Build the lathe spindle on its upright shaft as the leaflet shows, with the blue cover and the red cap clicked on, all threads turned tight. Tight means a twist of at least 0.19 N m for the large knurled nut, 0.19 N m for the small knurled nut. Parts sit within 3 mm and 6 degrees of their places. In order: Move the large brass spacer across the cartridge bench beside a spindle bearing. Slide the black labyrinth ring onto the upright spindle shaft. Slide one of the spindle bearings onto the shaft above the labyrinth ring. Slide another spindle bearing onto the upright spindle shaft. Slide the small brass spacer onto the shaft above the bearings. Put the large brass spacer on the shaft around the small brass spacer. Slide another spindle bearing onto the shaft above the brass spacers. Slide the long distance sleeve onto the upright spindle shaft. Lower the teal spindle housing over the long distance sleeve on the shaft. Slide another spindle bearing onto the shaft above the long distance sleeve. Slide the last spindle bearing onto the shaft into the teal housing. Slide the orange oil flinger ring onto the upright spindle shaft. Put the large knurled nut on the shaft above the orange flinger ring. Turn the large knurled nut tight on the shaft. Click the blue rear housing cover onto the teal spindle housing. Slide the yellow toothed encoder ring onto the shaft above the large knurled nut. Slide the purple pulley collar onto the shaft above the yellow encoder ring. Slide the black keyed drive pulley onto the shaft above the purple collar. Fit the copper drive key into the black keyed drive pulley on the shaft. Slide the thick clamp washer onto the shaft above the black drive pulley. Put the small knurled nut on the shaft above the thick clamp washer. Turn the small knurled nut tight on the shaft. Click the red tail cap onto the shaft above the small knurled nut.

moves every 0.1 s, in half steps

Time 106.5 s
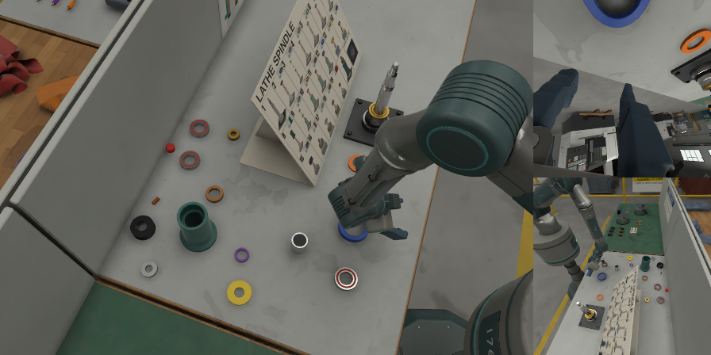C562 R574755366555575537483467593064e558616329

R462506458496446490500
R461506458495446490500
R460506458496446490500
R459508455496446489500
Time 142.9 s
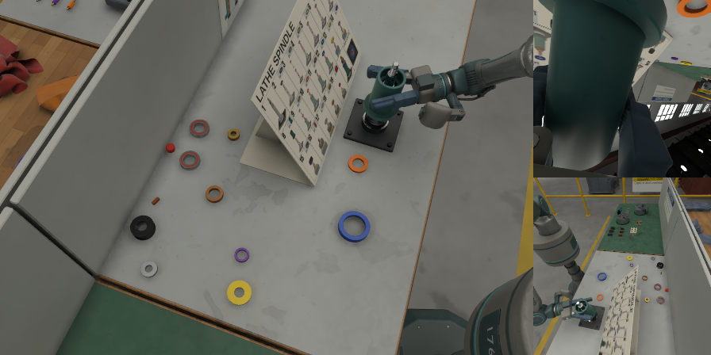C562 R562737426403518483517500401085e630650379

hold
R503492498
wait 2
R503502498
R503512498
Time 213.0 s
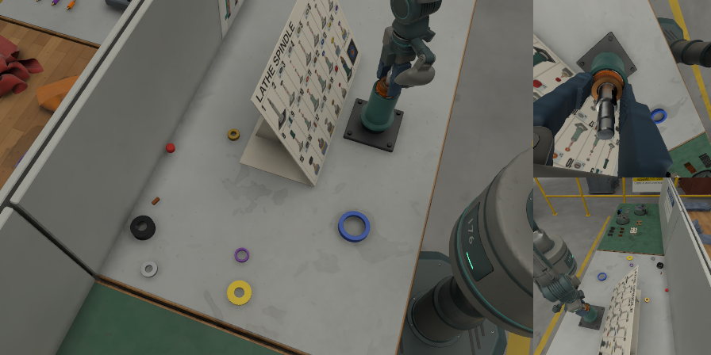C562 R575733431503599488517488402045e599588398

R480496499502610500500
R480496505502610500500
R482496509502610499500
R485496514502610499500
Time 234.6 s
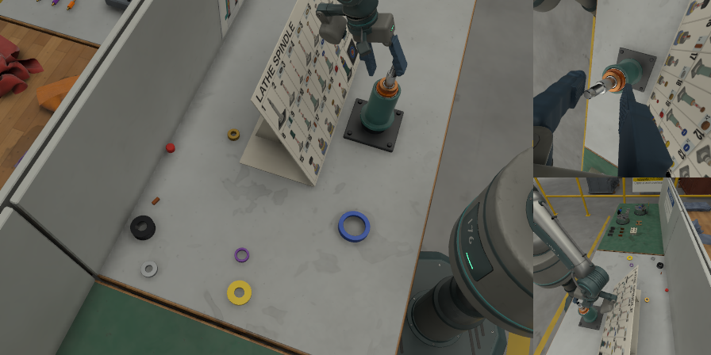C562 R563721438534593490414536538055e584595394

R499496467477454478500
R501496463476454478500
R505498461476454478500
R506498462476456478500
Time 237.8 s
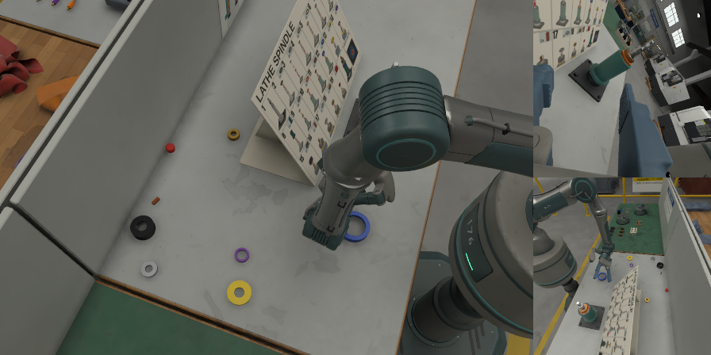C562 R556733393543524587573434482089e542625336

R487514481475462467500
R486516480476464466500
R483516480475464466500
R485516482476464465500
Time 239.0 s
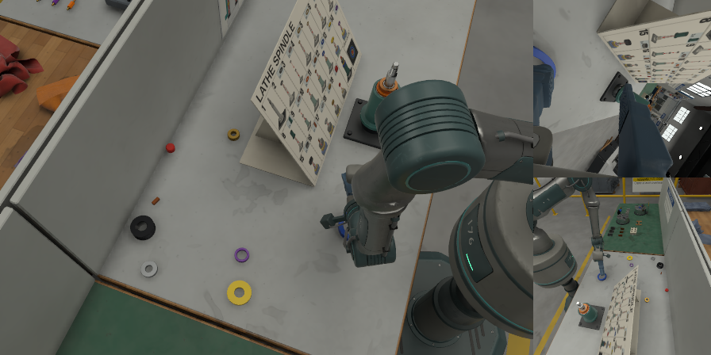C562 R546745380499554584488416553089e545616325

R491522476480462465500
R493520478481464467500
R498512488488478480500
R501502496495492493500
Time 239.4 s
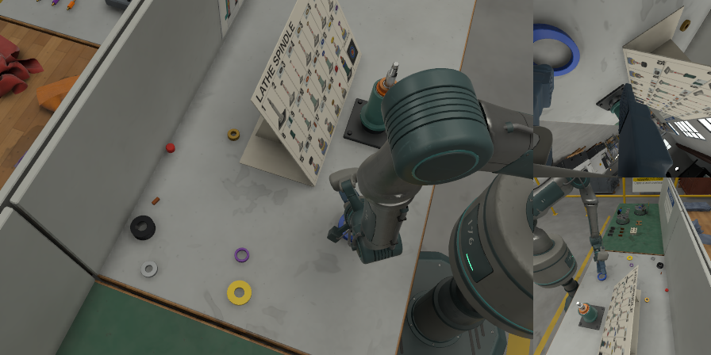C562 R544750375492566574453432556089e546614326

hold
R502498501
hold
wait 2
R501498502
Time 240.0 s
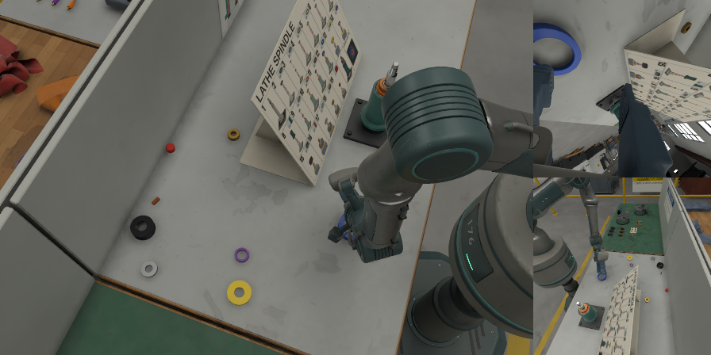C562 R544750375492567574452432556089e546613327

hold
hold
hold
R499510489491484485500
R497522481485466471500
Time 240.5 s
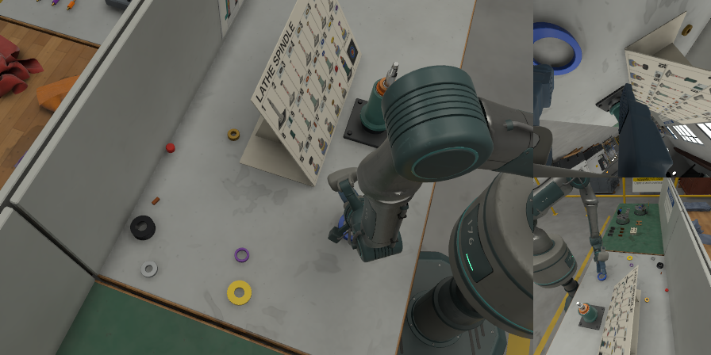C562 R543751374491569572446436555089e547613327

R497524478482460466500
R497524477480458467500
R500526477480458467500
R502526478482458468500
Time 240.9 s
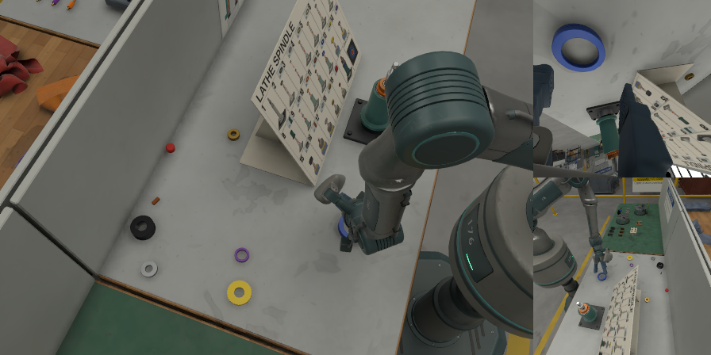C562 R542757369490580559418460540089e547612331

R502528479481456469500
R502528479480456473500
R503528480482460476500
R506530483483466479500
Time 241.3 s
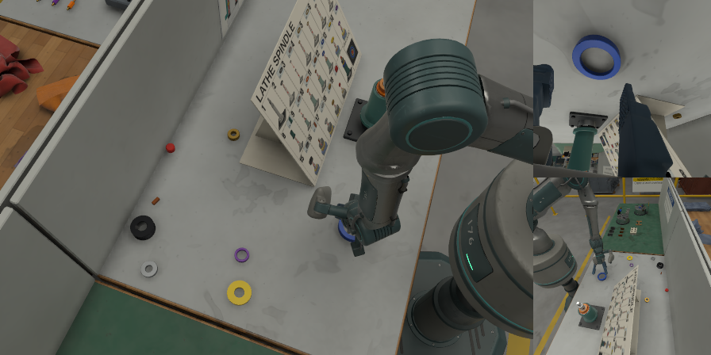C562 R542763365491588546403481518089e547612336

R505532486488474485500
R505532491492482491500
R503520494496490496500
hold
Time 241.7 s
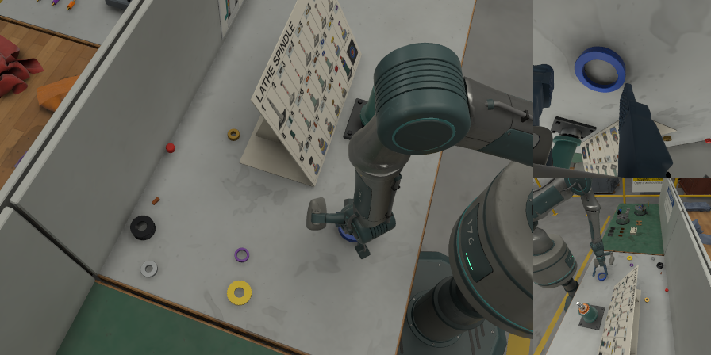C562 R543770363493592538400493500089e545617338

hold
hold
R500508504
R498520508
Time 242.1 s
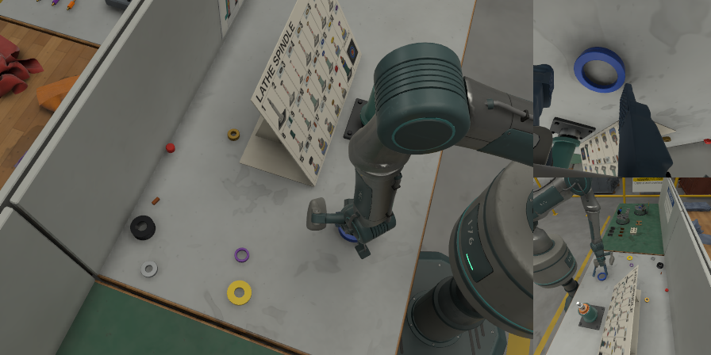C562 R543771363493593537400492500089e545617339

R498526506
R500524502
R504516500
R502506500
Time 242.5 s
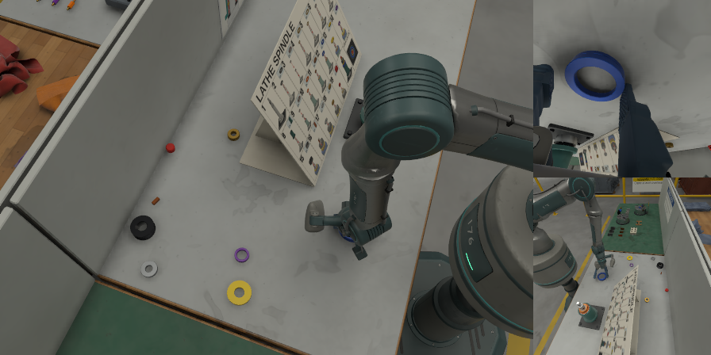C562 R542776364493593537400493500089e543623340

hold
R502502500500500500479
hold
hold
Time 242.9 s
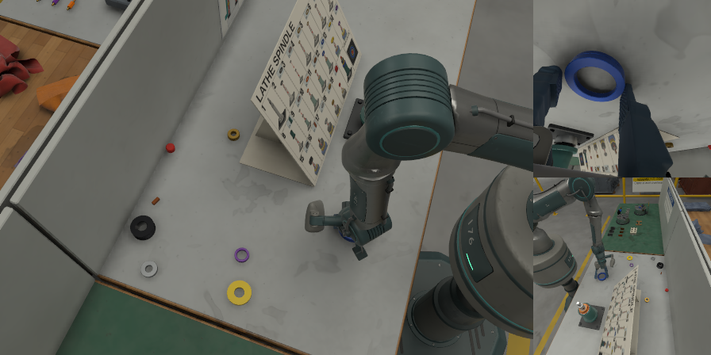C562 R542776364493593537400492500077e543623340

hold
hold
hold
R502478502500502500500
R502454504500508502500
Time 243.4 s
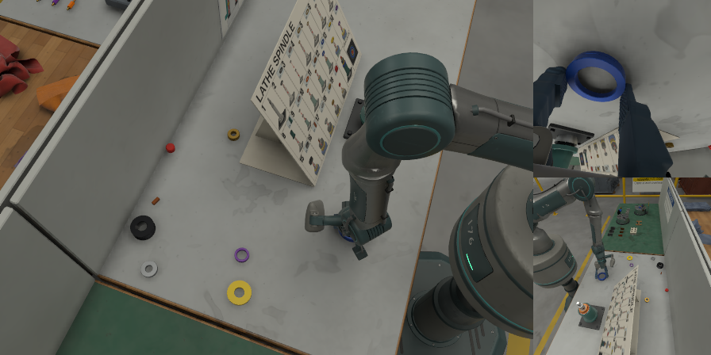C562 R542775364494593537400493501076e543621340

R507442512502524504500
R514446523502538506500
R518452528503548508500
R521458528504554509500
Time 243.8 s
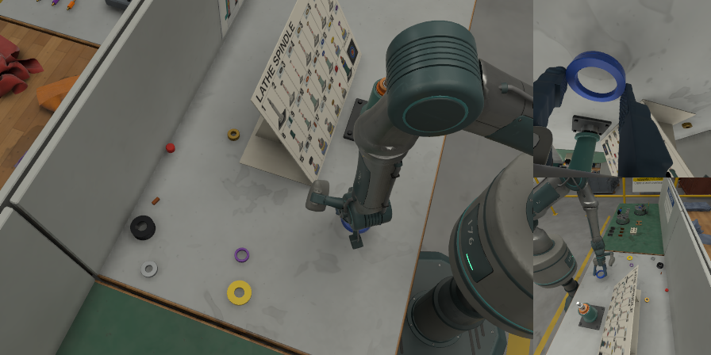C562 R544764368499592539404488526076e548610342

R521462529505558509500
R521464528504558509500
R521464527504556509500
R522466529505556509500
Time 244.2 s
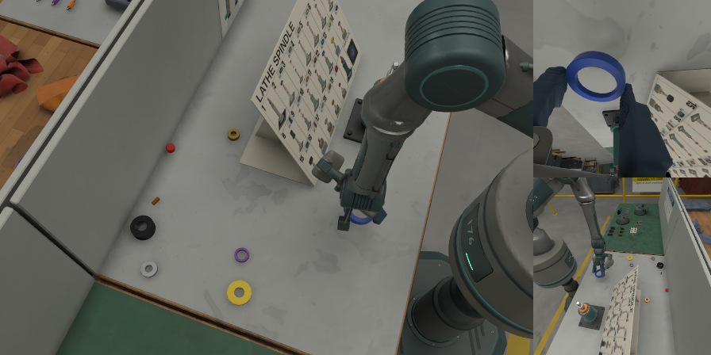C562 R549756374510591540425480564076e553604347

R522464529505556510500
R522464528504556508500
R523464529503556506500
R521464528503556508500
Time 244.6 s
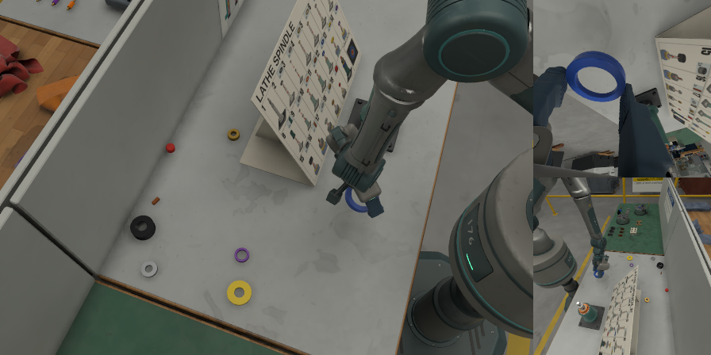C562 R553749381520591536460475588076e558597353

R521464527504558509500
R520464526503558509500
R521464525504556508500
R520464527502556508500
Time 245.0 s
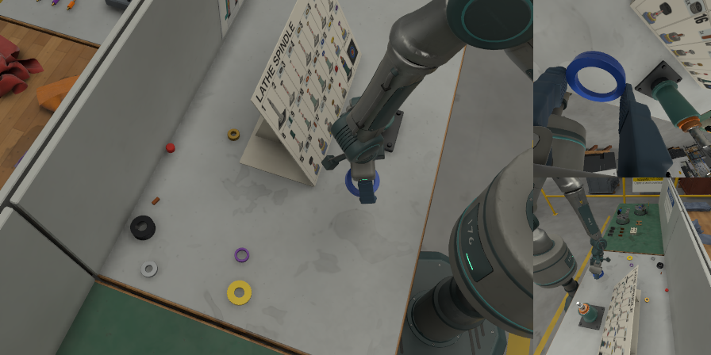C562 R556742386526592528498472596076e565591360

R519464525501556506500
R517466524500556506500
R516464524500558506500
R517464523499558507500
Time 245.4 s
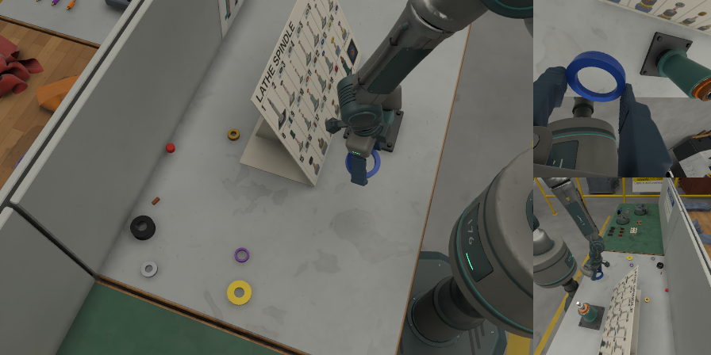C562 R560734393531594514545473585076e573586367

R516464523500556507500
R515464524499556508500
R513464524499556507500
R516464522498556506500
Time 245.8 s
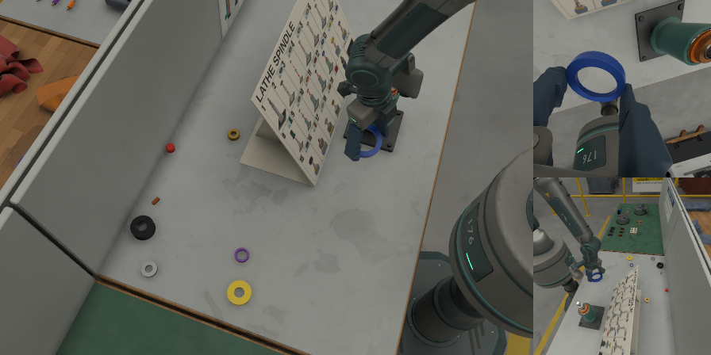C562 R563727397529596502575477562076e582582373

R514464523497556508500
R515464525497556507500
R514464526497556508500
R512464526496558507500
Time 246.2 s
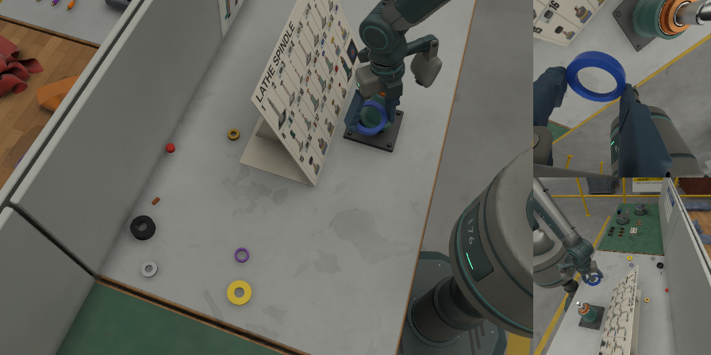C562 R566719404520597487596483521076e591578377

R512464526497556508500
R513464527496556508500
R512466527497556508500
R511468527495556509500
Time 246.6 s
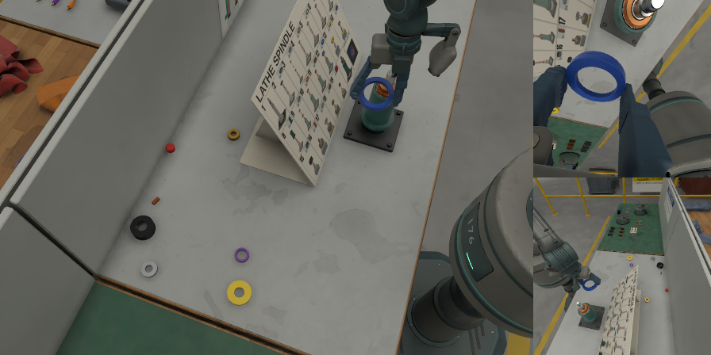C562 R568713409508597479598489483076e600574380

R510470528494556508500
R511470528495556508500
R510474528495556507500
R511478528494556509500
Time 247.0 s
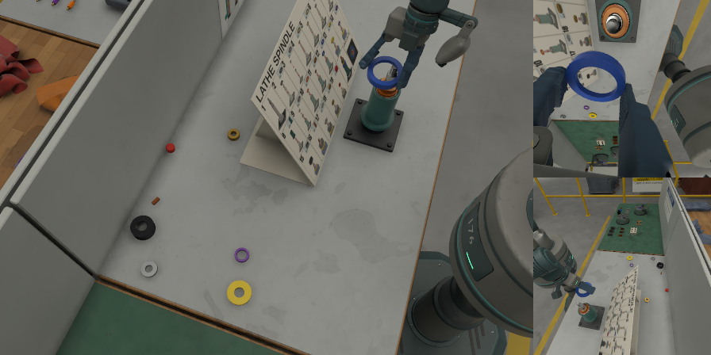C562 R570706417490596475580493440076e609572382

R511482530495556509500
R512486528494554509500
R512494527494550508500
R510504525496544507500
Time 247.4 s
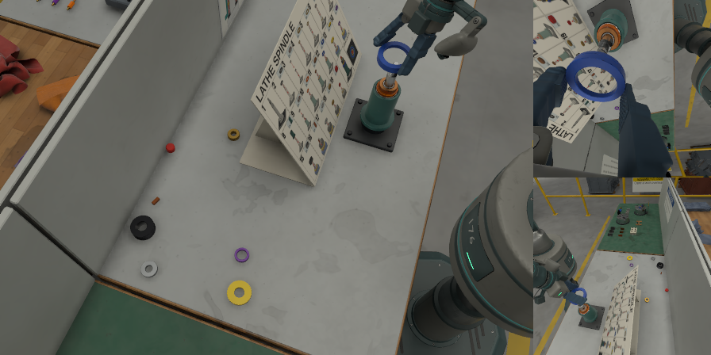C562 R572704424474594478549493413076e615571384

R509518518497532505500
R507524509498520504500
R505516504499510502500
hold
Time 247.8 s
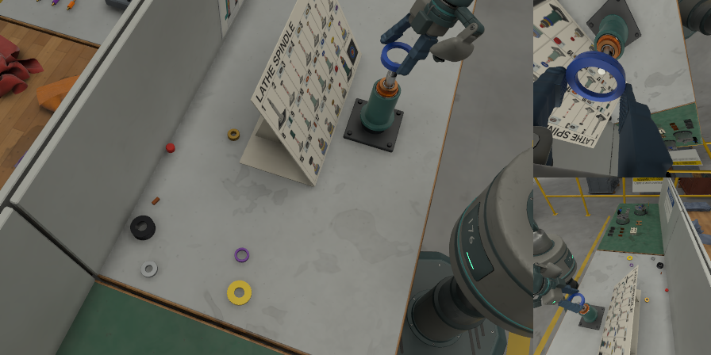C562 R573708427467593481534493406076e616573387

hold
hold
hold
hold
R501498496
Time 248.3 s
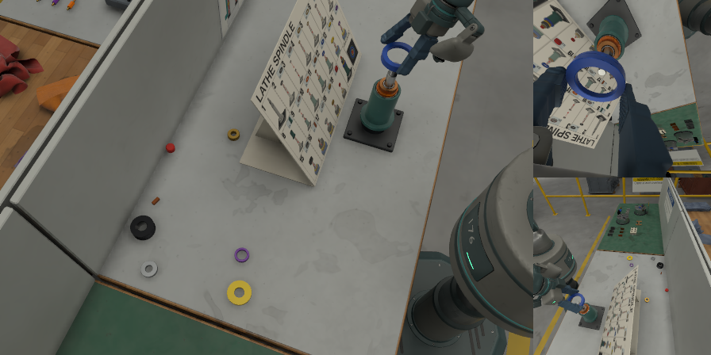C562 R573708427467593481534493406076e616573387

R502496494
hold
R503496497500500500500
R502498499
hold
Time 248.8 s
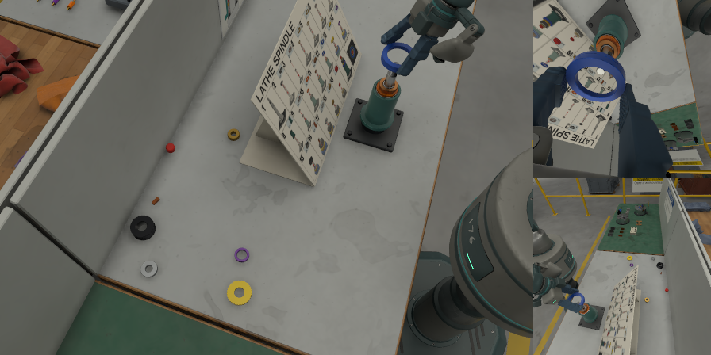C562 R573708426467593481534493406076e616573387

R502506499
R503520497
R501536498
R501548498
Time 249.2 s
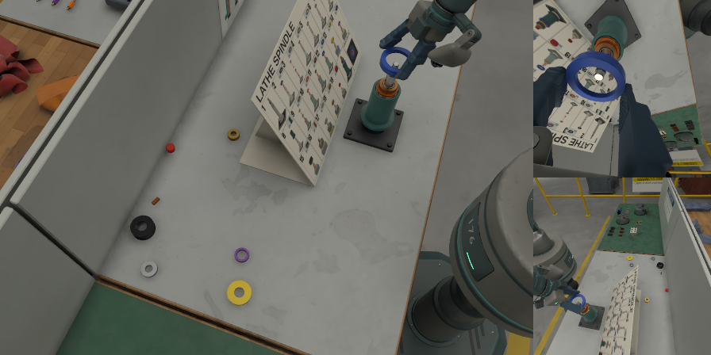C562 R573712426467593481534492406076e615575390

R502554499
R503554497
R503546497
R503536497
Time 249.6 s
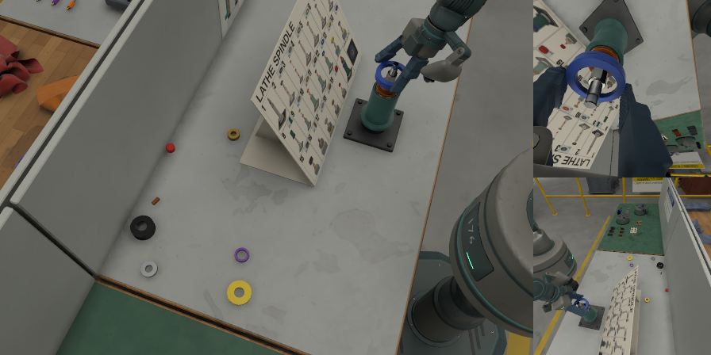C562 R573725426467593481534492406076e612582398

R502528499
R502524499
R501520498
R503520497
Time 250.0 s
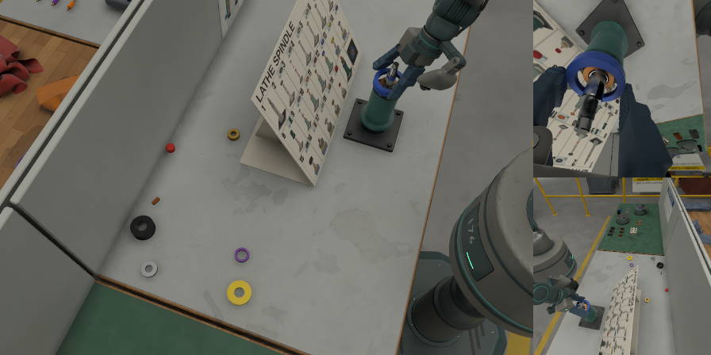C562 R573731427467593481534492406076e610586402

R503516497
R502512499
R501510498
R501508496
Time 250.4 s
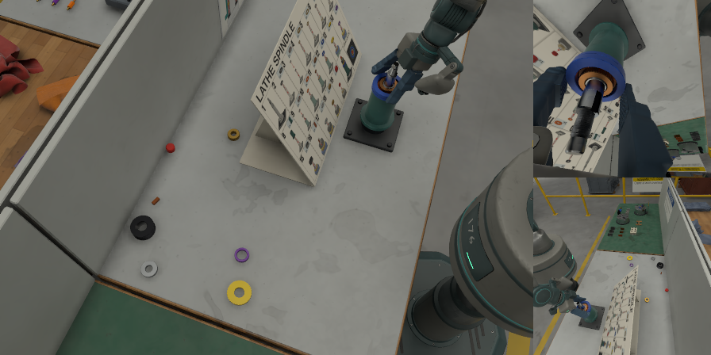C562 R573735427468593481534492406076e609589404

R503508497
R503508497
hold
R501504496
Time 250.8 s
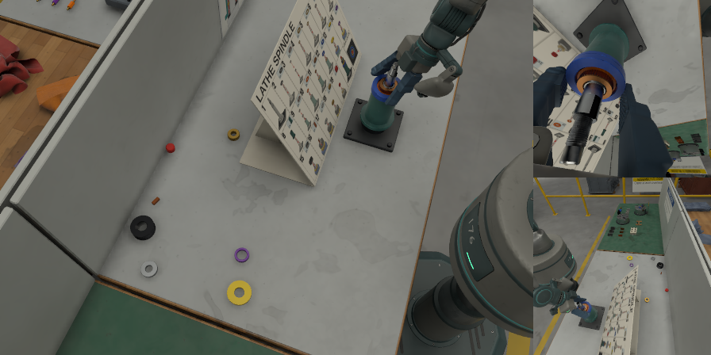C562 R573736427467593482534494406076e609590404

hold
hold
R501508496
R501514496
R501518496
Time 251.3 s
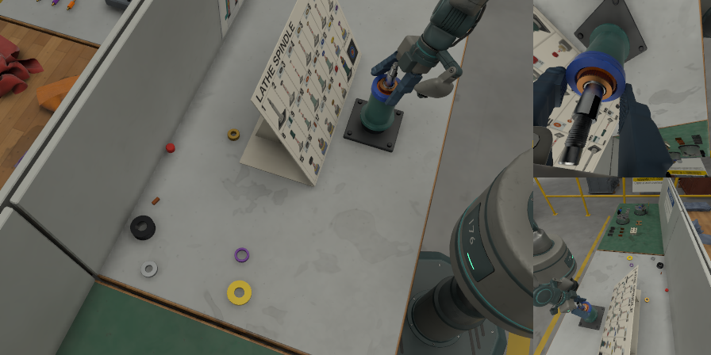C562 R573737427467593483534495406076e609590405

R501522496
hold
hold
hold
R501508496
